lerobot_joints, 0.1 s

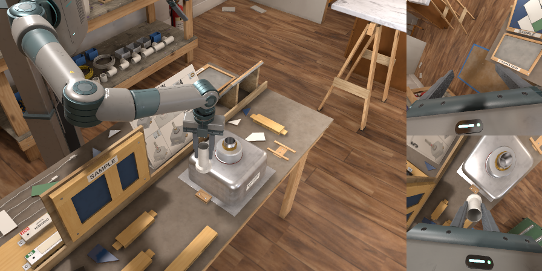R joints 82 55 -95 86 -94 79 -53, 642 -424 1073, 0 0 -100, 100 -8 0, 37. L joints 54 88 -67 134 -136 78 50, 492 530 1152, 47 33 -82, 3 -93 -36, 128. Torso joints 926. Base. Camera 686 -1261 1979, -4 72 -70, 100 6 0
{"right_j1.pos": 82.3, "right_j2.pos": 54.8, "right_j3.pos": -94.8, "right_j4.pos": 86.1, "right_j5.pos": -93.8, "right_j6.pos": 78.6, "right_j7.pos": -53.4, "right_grip.pos": 29, "left_j1.pos": 53.6, "left_j2.pos": 87.5, "left_j3.pos": -67.3, "left_j4.pos": 134.0, "left_j5.pos": -136.3, "left_j6.pos": 78.0, "left_j7.pos": 49.9, "left_grip.pos": 100, "t1.pos": 926.2, "forward.pos": 0.0, "left.pos": 0.0, "turn_left.pos": 0.0}

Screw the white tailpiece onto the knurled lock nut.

{"right_j1.pos": 85.1, "right_j2.pos": 47.5, "right_j3.pos": -95.1, "right_j4.pos": 82.0, "right_j5.pos": -92.2, "right_j6.pos": 80.9, "right_j7.pos": -70.5, "right_grip.pos": 25, "left_j1.pos": 53.5, "left_j2.pos": 87.5, "left_j3.pos": -67.4, "left_j4.pos": 133.9, "left_j5.pos": -136.4, "left_j6.pos": 77.8, "left_j7.pos": 49.9, "left_grip.pos": 100, "t1.pos": 927.1, "forward.pos": 0.1, "left.pos": 0.1, "turn_left.pos": 0.0}
